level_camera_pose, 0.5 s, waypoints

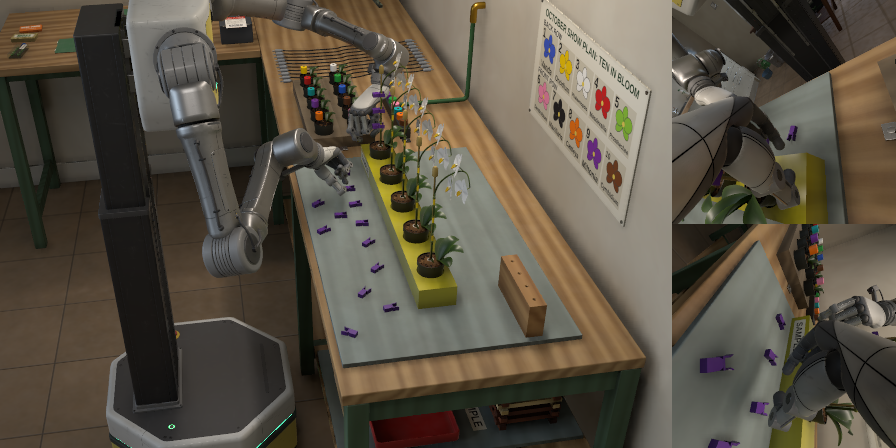R 6 1108 1883, 60 80 -4, 11 -3 99, 13, tips 16 30 122, 18 72 124, 7 47 81, -11 43 72. L 67 1076 2087, 12 98 -16, 78 0 63, 16, tips 16 -28 123, 17 -74 124, 7 -47 80, -11 -44 71. Base. Camera 1163, -1 54 84, 100 2 0
R502777721560580496511497599013t500500500i500500500m500500500r500500500 L517769772512598484578500563016t500500500i500500500m500500500r500500500 B500500500

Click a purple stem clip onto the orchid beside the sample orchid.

R503780734570570511485500599013 Lt499500500
